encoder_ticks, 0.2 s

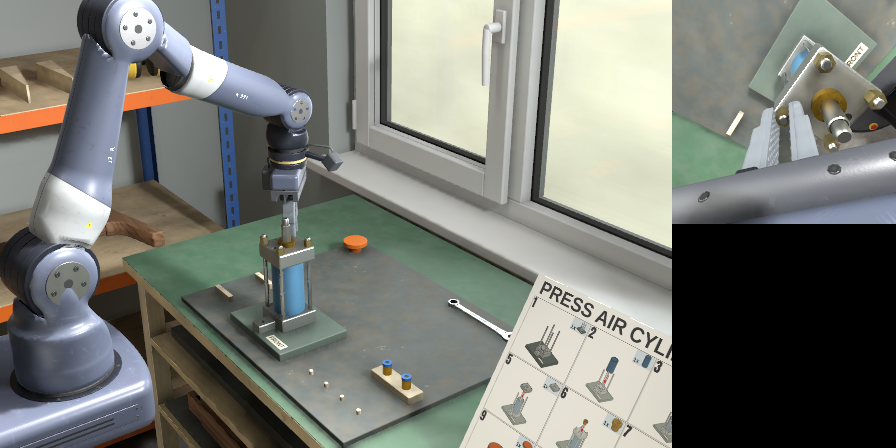R joints -7 30 86 1 63 -133, 501 56 194, -1 1 -100, -64 -76 0, 12. Torso joints 471. Base. Camera -233 -1166 826, 52 76 -40, 82 -57 -2
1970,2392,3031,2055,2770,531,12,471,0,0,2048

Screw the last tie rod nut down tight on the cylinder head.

1968,2393,3029,2050,2774,677,0,471,0,0,2048
